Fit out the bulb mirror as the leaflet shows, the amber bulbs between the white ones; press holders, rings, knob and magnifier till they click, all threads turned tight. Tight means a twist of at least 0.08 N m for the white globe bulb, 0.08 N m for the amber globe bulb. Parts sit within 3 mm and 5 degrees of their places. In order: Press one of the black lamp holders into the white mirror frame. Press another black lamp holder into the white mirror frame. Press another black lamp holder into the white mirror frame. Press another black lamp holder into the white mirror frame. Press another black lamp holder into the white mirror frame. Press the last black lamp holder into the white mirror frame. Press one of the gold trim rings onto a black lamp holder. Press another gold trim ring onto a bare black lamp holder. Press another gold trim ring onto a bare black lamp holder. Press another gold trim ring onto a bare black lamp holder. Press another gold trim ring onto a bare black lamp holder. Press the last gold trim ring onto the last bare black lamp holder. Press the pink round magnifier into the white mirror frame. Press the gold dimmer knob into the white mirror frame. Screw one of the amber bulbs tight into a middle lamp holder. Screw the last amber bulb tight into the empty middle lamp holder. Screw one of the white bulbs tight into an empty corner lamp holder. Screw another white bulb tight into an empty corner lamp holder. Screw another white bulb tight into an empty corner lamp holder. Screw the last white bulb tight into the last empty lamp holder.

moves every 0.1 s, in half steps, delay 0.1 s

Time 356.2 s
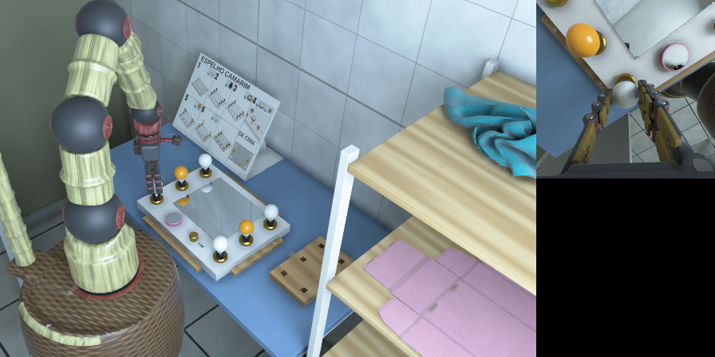C542 R423801578500600500505500400042e417642524

R501500496501620501500
R501500496500620503500
R501500496499620501500
R501500496500620500500
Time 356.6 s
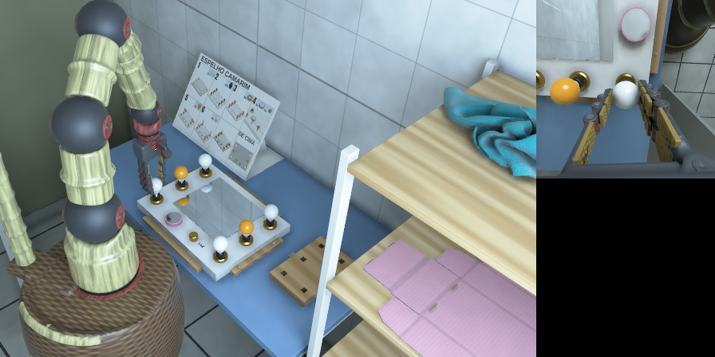C542 R423801578500600500425500434042e417642524

R500500494500620500500
R500500494501620501500
R500500494500620503500
R500500494500620503500
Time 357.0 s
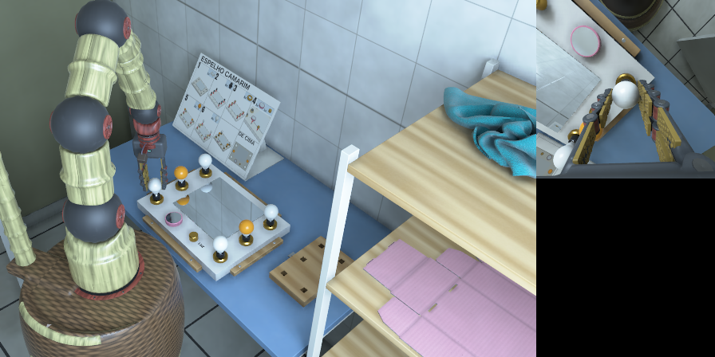C542 R423801578501600500402501517042e417642524

R500500494500620503500
R500500494500620503500
R498500496500620503500
R500500497501620501500
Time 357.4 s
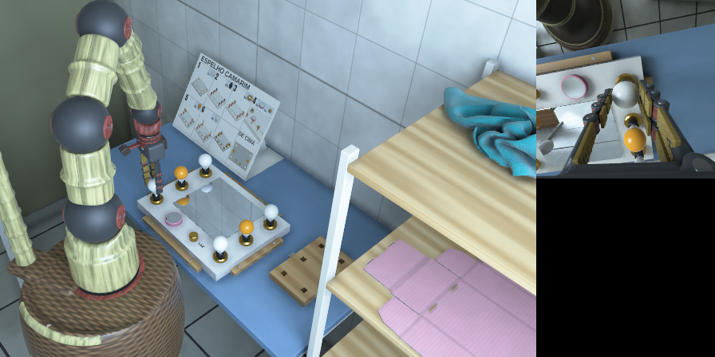C542 R423801578500600500452500588042e417642524

R500500497500620500500
R500500497500620500500
R500500497501618501500
R500500497501618501500
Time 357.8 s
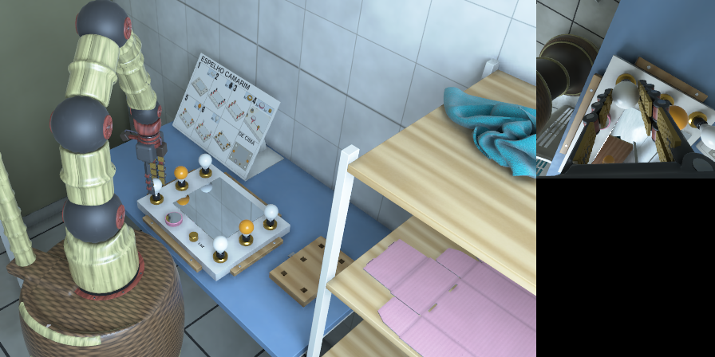C542 R423801578500600500539500592042e417642524

R500500497500620503500
R500500497500620503500
R501500496500584500500
R501500496500536500500
